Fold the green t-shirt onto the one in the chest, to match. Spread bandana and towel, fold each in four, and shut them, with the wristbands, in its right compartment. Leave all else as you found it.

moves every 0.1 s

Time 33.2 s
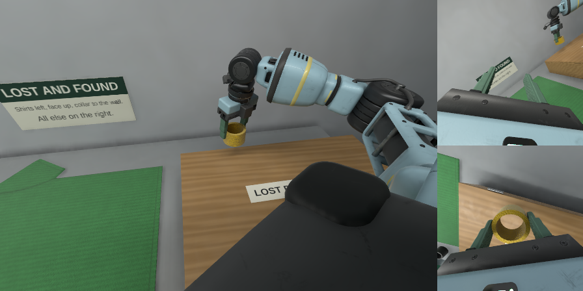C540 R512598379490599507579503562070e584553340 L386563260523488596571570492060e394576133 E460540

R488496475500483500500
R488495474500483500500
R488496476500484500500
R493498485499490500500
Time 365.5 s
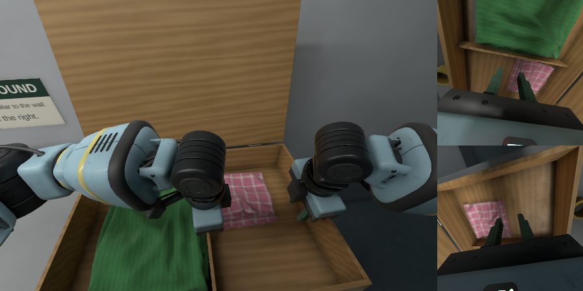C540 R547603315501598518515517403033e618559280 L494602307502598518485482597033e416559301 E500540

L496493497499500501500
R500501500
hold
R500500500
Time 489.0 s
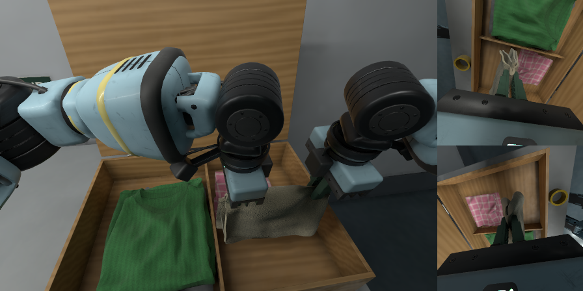C540 R547583311498599514514514402009e620543280 L508581305498599513486487598007e432536303 E500540

R506521491490500497500 L505522491490500497500
R507526490488500496500 L506526490488500496500
R507525490488500496500 L507524490488500495500
R507524490488500496500 L506524490488501496500
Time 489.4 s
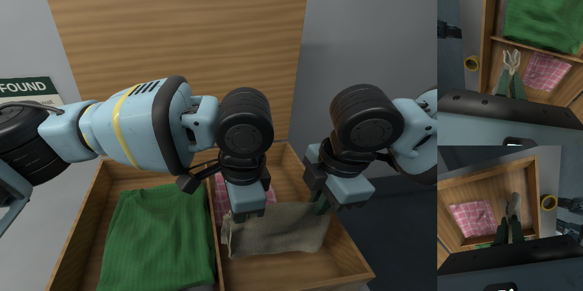C540 R550593306503600498514498401009e619548280 L510591301504600497486503599007e431546304 E500540

R507524490488500496500 L506524490489501496500
R505523491488500496500 L504524491489501496500
R502522493489501496500 L502523493489501496500
R500522494489501496500 L501522493490501497500
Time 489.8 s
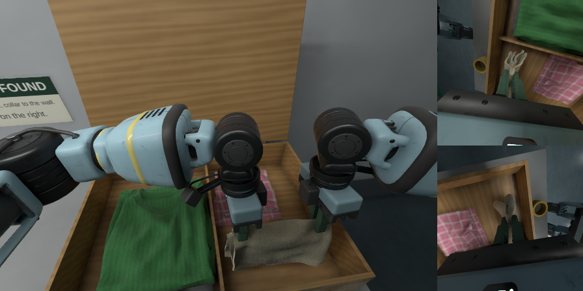C540 R552602303508598483513482402009e617553282 L512601298508598483488518598007e430557304 E500540

R500522494489501496500 L500522494490501497500
R501522494490501497500 L500522494489501497500
R501522494490501497500e493509504 L501522494490500496500e497518496
R501521494490501497500 L501522493490501496500
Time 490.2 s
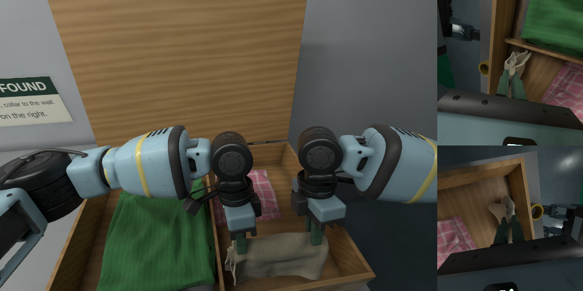C540 R553613300513593466510465407009e614558284 L512612294513593466490535593007e428566302 E500540

R500520494490501497500 L501521494490501497500
R500516498493501497500 L500517499493501498500
R500511503496501498500 L499511503496500498500
R500508505497500498500 L499508504498500498500
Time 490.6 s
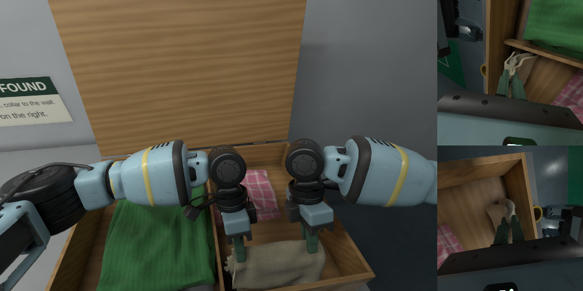C540 R553620299516589457507455411009e610562286 L512619294516589456493545589007e428572300 E500540

R499508506497500498500 L499508505498500499500
R498508508497500499500e491498507 L499508508497500499500
R498509511497501499500e491493508 L499509511497501499500
R498509513497501500500e489496508 L498509513497501499500
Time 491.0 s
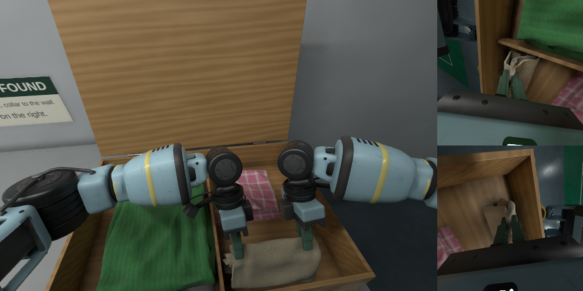C540 R552623302518587454506452412009e607561289 L512622297517587454494548588007e428574299 E500540

R498509512497500500500 L498509512497501500500
R498509512497500499500 L498509512497500500500
R498510512496501499500 L498510512497500499500
R498510510 L498510510497500499500
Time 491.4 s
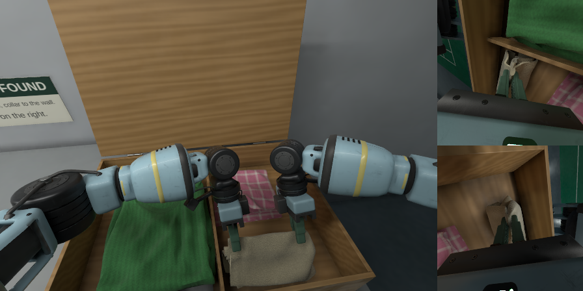C540 R551628308518584449505448415009e601563292 L511627303518584449495552585007e431576299 E500540

R499510508497500500500 L498510508497500500500
R499510508497500500500 L499510508498501500500
R498510508497501499500 L499510508498501500500
R498510508 L499510508497500499500
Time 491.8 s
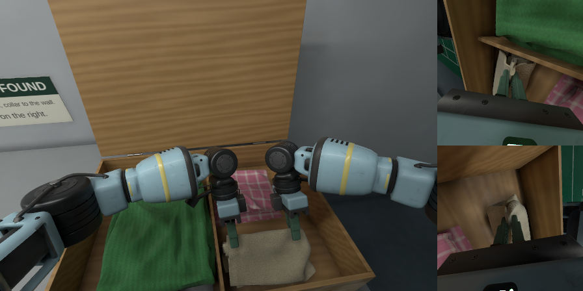C540 R551633312517582446505445417009e597566293 L511631306517583446495555583007e434578298 E500540

R499510508498500500500 L499510508497500499500
R499510508497500500500 L499510508498500500500
R499510508497500499500 L499510508498500500500
R498509506498500499500 L499510506498500500500
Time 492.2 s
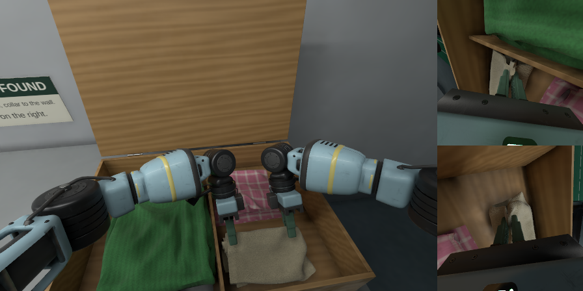C540 R550637316518581444504442419009e592569295 L510636310518581444496558581007e437580298 E500540

R499509505498500500500 L499509505498500500500
R499509504498500500500 L499508504498501499500
R500509504498501499500 L499509504
R499508505498501499500 L499509504498500500500
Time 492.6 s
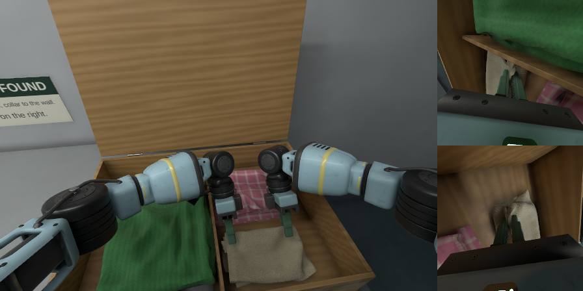C540 R550641318518579442504440420009e588571296 L510640312518579442497560580007e440581297 E500540

R499508504498500500500 L499508504
R500505502 L500505503
hold
L499502500
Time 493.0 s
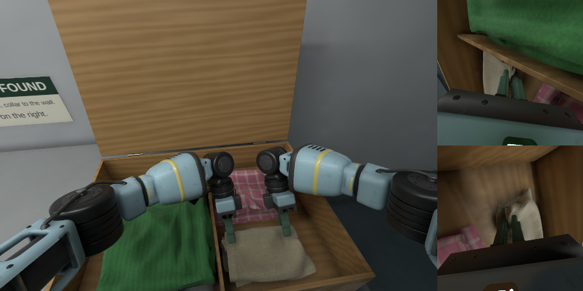C540 R550643319518578441504439421009e585572296 L510641313518578440497561579007e443582297 E500540

R500501500
hold
R501500501 L499502501
R501498504 L500500504
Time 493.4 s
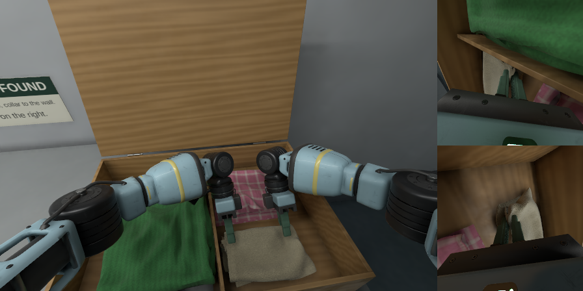C540 R550643319518578441504439421009e585572296 L510641313518578440497561579007e443582297 E500540

R501496508 L501497508
R501495510 L500496510
R501496511 L500496511
R500498512499500499500 L500498512499500500500
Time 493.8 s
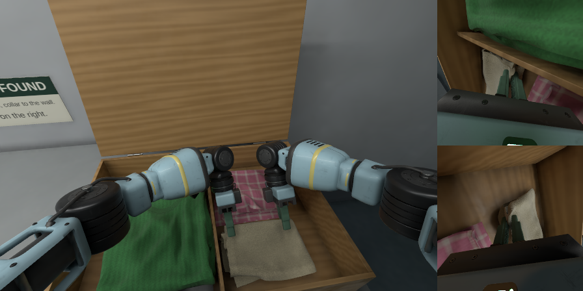C540 R550641323518578441504439421009e583571297 L510640318518578440496561579007e446580297 E500540

R499500513498500499500 L500500513
R499502513 L500502513
R499502512499500500500 L499502512499501500500
R500501507 L500501507
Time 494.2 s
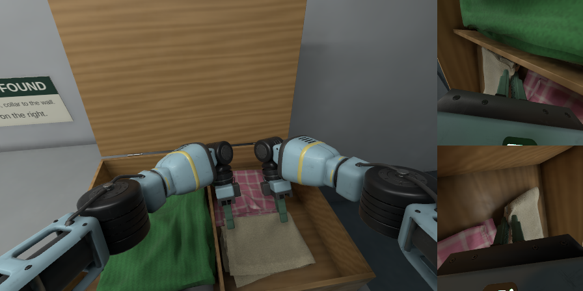C540 R550642329518577439503438422009e574572298 L510640323518577439497563578007e456577296 E500540

R500500502499500500500 L500500502
hold
hold
R500501495 L501501496
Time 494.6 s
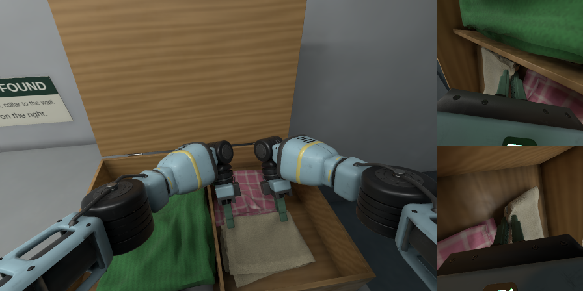C540 R550642329518577439504438422009e573572299 L510640323517577439497562578007e458577296 E500540

R502502492 L502502492
R502502490 L501503491
R501502491499501500500e510498499 L501502491
R501501494e505497500 L500501494e491501502
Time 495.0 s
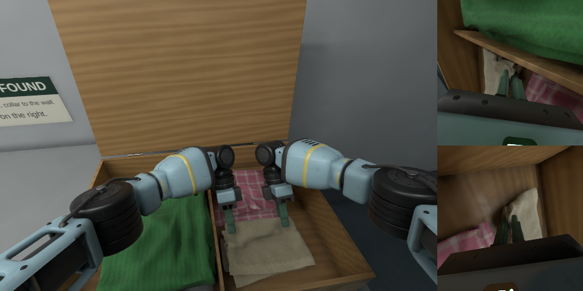C540 R551643325518577439503438422009e578572298 L511641319517577439497562578007e453579296 E500540

R501500498e502499499 Le497498501
L500499500499500499500
hold
hold
